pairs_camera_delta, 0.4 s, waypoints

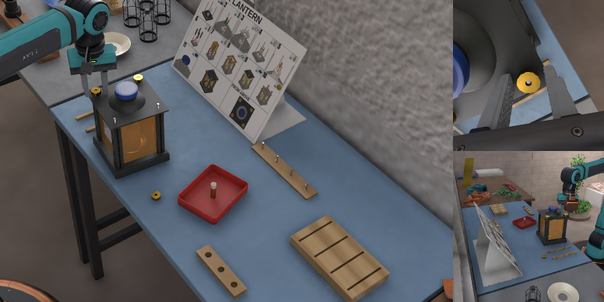R -328 -153 1685, -4 71 70, -96 16 -22, 34. Base. Camera 2105, 4 -71 -70

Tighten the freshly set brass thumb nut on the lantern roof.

position x=+0 y=+0 z=+0 rotation rx=+2.4 ry=-40.9 rz=-40.3 | base forward=+0 left=+0 turn_left=+0.0
